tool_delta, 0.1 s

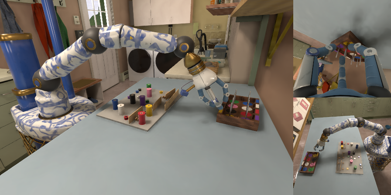R 263 275 562, 54 83 -12, 28 -4 96, 36, tips 0 -26 147, 23 13 147, -23 13 147. Base. Camera 365, -2 39 92, 100 5 0

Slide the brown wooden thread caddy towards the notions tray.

R501500508500499500501t500500500i500500500m500500500 B500500500
